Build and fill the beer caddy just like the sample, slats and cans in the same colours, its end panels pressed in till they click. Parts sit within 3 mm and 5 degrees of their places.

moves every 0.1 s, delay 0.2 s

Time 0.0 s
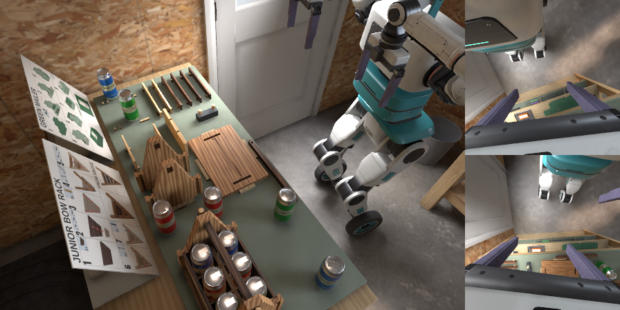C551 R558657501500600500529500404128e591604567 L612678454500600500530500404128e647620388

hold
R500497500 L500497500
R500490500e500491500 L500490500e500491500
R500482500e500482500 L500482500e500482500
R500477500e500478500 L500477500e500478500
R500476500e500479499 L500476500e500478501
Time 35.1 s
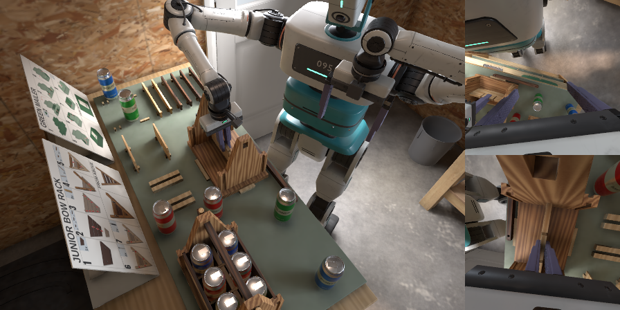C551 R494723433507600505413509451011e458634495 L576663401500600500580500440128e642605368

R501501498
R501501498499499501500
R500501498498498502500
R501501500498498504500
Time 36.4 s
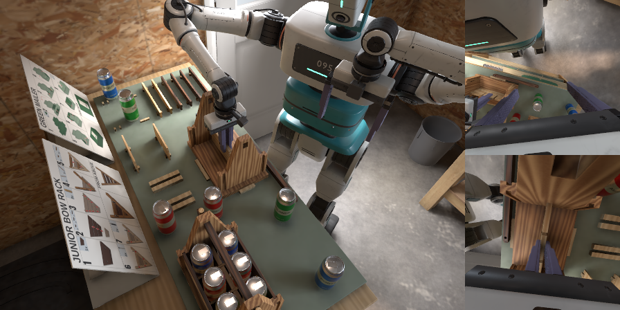C551 R495724433500600500413500451011e458634495 L576663401500600500580500440128e642605368

hold
hold
hold
hold
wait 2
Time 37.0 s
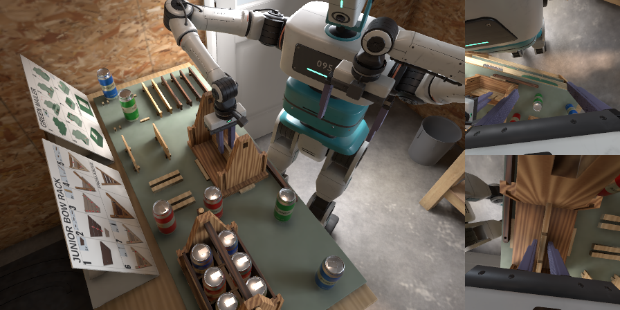C551 R495724433500600500413500451028e458634495 L576663401500600500580500440128e642605368

R500489500
R499476500
R494466501
R486461503e503486517
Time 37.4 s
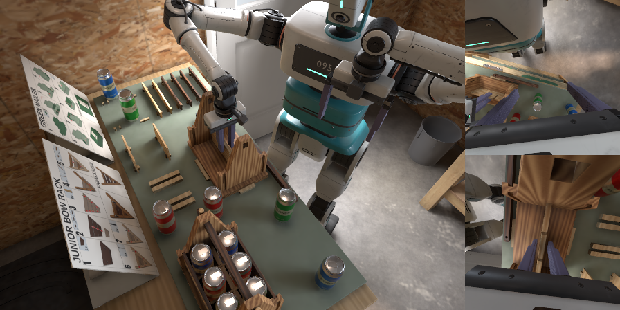C551 R495721433500600500413500451028e458633495 L575663401500600500580500440128e642605368

R472469505e502491523
R460481507
R453494509
R451503509500500500494
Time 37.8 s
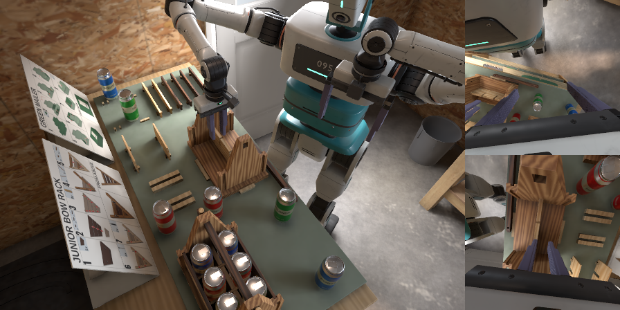C551 R486707435500600500413500451028e459629503 L576663401500600500580500440128e642605368

R451506509
R451507509
R451507509e500506508
R452508508e500504505
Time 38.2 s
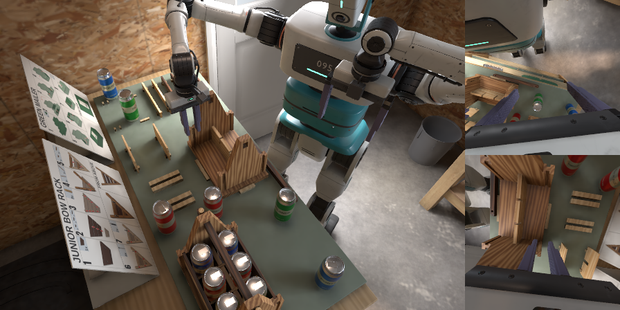C551 R464707439501600500413501451028e459634514 L576663401500600500580500440128e642605368

R454510507e500503503
R459513507e499505500
R474515504
R489517502500501501500
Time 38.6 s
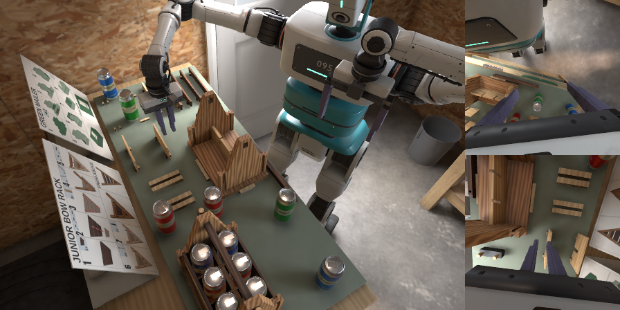C551 R443712443501600500413501451022e459636516 L576663401500600500580500440128e642605368

R497511501
hold
R500500500
hold
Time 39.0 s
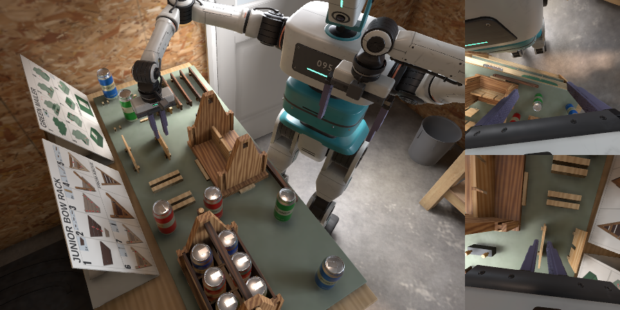C551 R438717444500600500412500452022e458638516 L576663401500600500580500440128e642605368

R500501499
R500507499
R500514499
R500518499
R500519499
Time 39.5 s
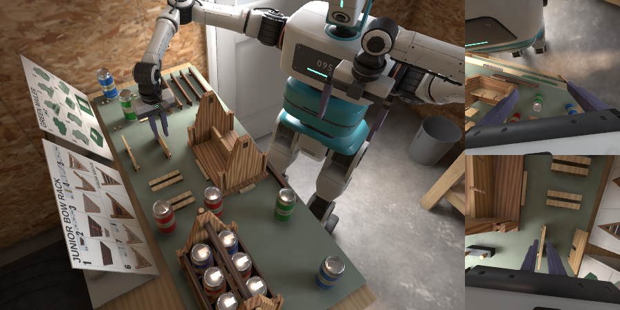C551 R438719444500600500412500452022e458639515 L576663401500600500580500440128e642605368

R500517500
R500513500
R500507500
R500502500
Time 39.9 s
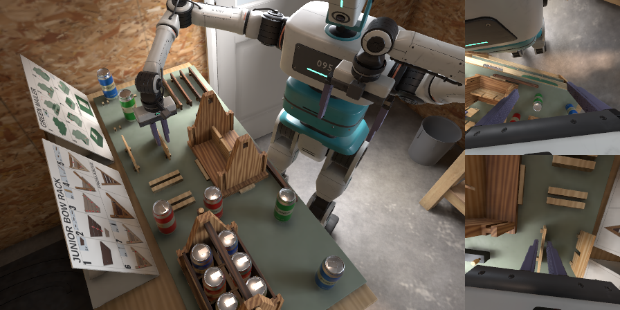C551 R438727444500600500412500452022e458641514 L576663401500600500580500440128e642605368

hold
R500500500500500500478
hold
hold
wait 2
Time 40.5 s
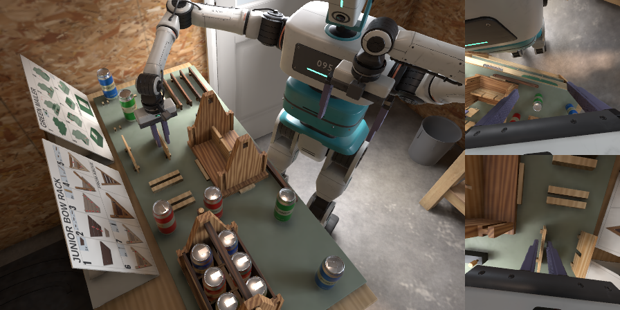C551 R438728444500600500412500452016e458642514 L576663401500600500580500440128e642605368

hold
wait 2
R500491500
R500480500500501500500
R500468500500506500500
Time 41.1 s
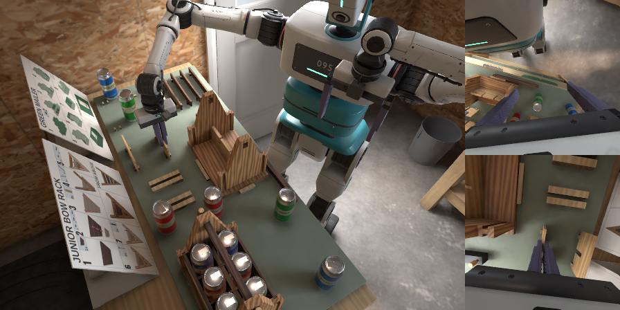C551 R438728444500600500412500452005e458642514 L576663401500600500580500440128e642605368

R501459500500512500500e503485504
R502455498500515500500
R505456495501516500500
R509463491501517500500
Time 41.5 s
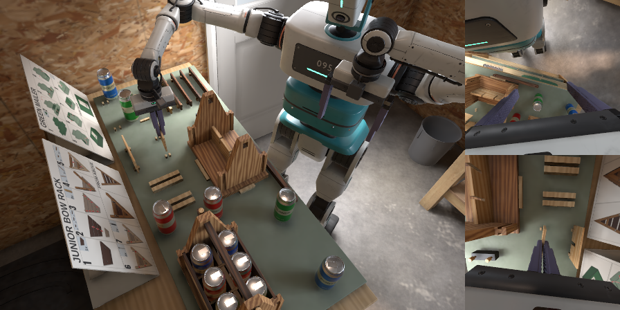C551 R438712444500600499407500464005e458638516 L576663401500600500580500440128e642605368

R512472487500518500500
R516481483500518500500
R520488480500517500500
R523494477500517500500
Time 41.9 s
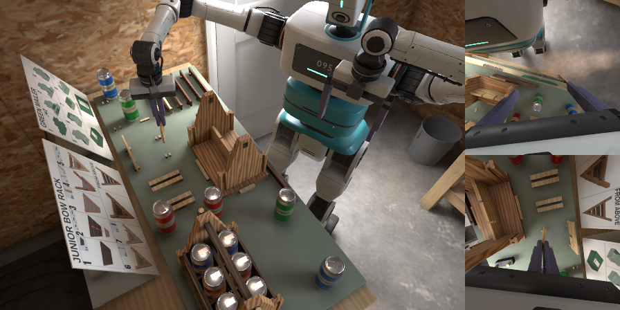C551 R443697439500600500401500490005e459632513 L576663401500600500580500440128e642605368

R524498475500518499500e502489478
R525500474500518499500
R525501475499518500500
R525502479499518500500
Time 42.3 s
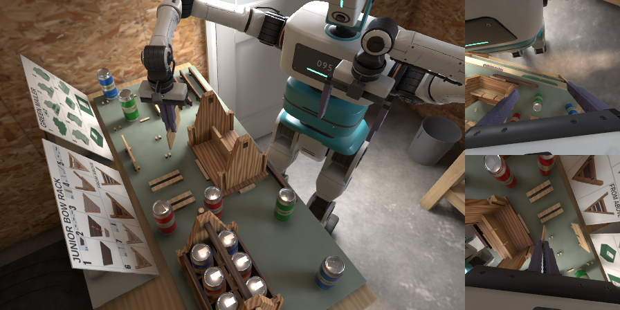C551 R453695429500600501401500517005e460627504 L576663401500600500580500440128e642605368

R525501484500517500500
R524501490500517500500
R523502496500518499500
R521502503501517497500
